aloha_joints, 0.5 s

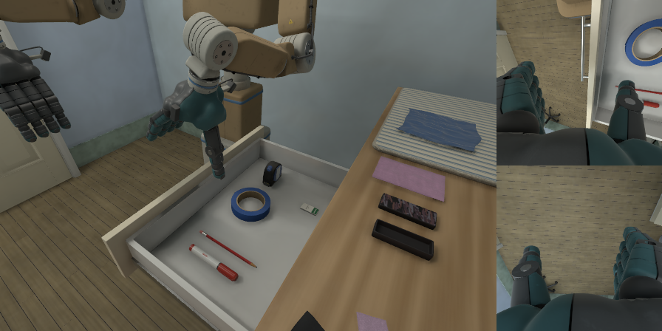R joints 50 12 46 13 -95 -84, 662 -242 207, 0 0 -100, 0 100 0, 156, tips 0 -96 181, 43 93 184, 14 93 184, -14 93 184, -43 93 184. L joints 20 15 90 -144 106 100, 502 210 186, -1 -34 -94, 3 94 -34, 156, tips 0 96 181, 43 -93 184, 14 -93 184, -14 -93 184, -43 -93 184. Torso joints 690. Camera 866 607 522, -68 -42 -60, -54 84 2
[0.350, 0.262, 1.567, -2.509, 1.845, 1.747, 1.00, 0.000, 0.096, 0.181, 0.043, -0.093, 0.184, 0.014, -0.093, 0.184, -0.014, -0.093, 0.184, -0.043, -0.093, 0.184, 0.879, 0.203, 0.804, 0.235, -1.655, -1.473, 1.00, 0.000, -0.096, 0.181, 0.043, 0.093, 0.184, 0.014, 0.093, 0.184, -0.014, 0.093, 0.184, -0.043, 0.093, 0.184, 0.690]

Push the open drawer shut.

[0.352, 0.044, 1.548, -2.594, 1.803, 1.773, 1.00, 0.000, 0.096, 0.181, 0.043, -0.093, 0.184, 0.014, -0.093, 0.184, -0.014, -0.093, 0.184, -0.043, -0.093, 0.184, 0.882, 0.203, 0.799, 0.236, -1.653, -1.474, 1.00, 0.000, -0.096, 0.181, 0.043, 0.093, 0.184, 0.014, 0.093, 0.184, -0.014, 0.093, 0.184, -0.043, 0.093, 0.184, 0.690]
